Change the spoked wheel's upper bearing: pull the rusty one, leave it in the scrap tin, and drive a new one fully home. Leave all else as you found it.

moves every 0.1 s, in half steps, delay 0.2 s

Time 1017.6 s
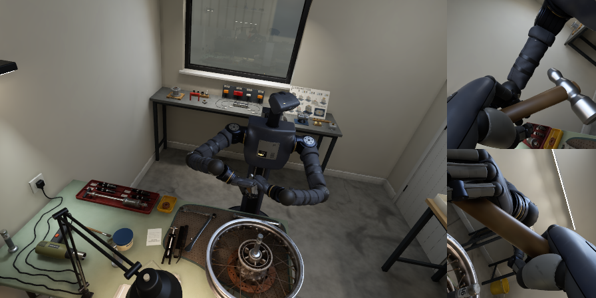C533 R554694443541578452591459510000t535564603i521540565m506539565r490537559l476537554e482702522 L556709484443575533541561432003t515462625i521443626m504446625r487449621l473444609e650715490

Lt501492497i500505498m500501499r500502500l500503500
Lt503478490i499515495m501505497
Lt505468481i498522491m501508495
Lt504472483i498518492
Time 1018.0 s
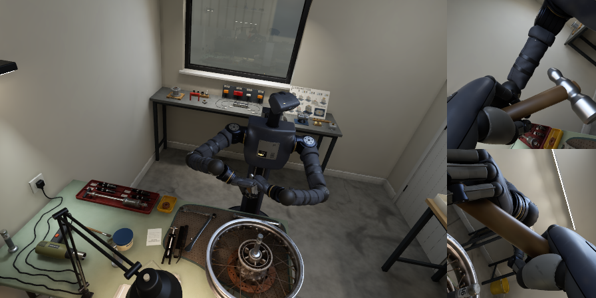C533 R554694443541578452591459510000t535564603i521540565m506539565r490537559l477537555e482702522 L556709484443575533541561432000t515457624i521442625m504449625r487449621l473447609e650715490

Ri499506493 Lt504471482i497520490m500508495
Lt504471481i495523488m500507496
Ri500501499m500501499r500500499l501500500 Lt505468477i496527485m501508495l501502499
Rt500498502i500497505m500500501 Ll501503499
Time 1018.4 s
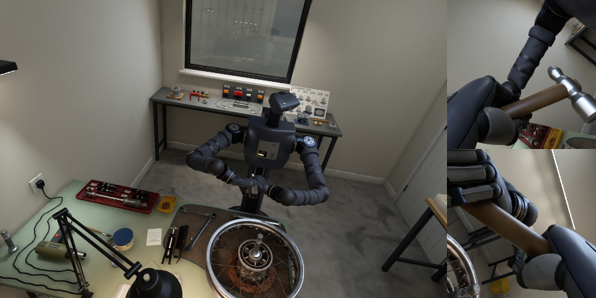C533 R554694443541578452590458509000t535564603i520540565m506539565r490537559l477537555e482702522 L555709484443575533541561433000t516450620i523445625m504453622r487451621l473449609e650715490

Rt499486512i500497528m500498512r500499505l501500501 Lt507469478i497527485r500501500
Rt493457523i501520553m499518543r499501529l502497519 Lt507470479m502506497
Rt485439520i504559554m499545556r497535558l499513545 Li497528485
Rt485449511i502564533m499565544r496564555l495550550 Lt507470480
